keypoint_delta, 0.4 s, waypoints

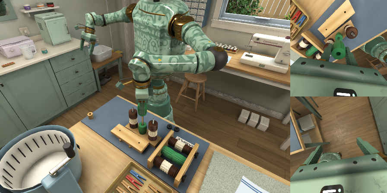R -410 430 1061, -30 90 -32, -73 0 68, 110. L -12 465 512, 1 100 0, -3 0 100, 40. Base. Camera 650, 0 62 79, 100 0 0

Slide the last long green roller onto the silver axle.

R500499501 L502543501497500489497500509 B500500500
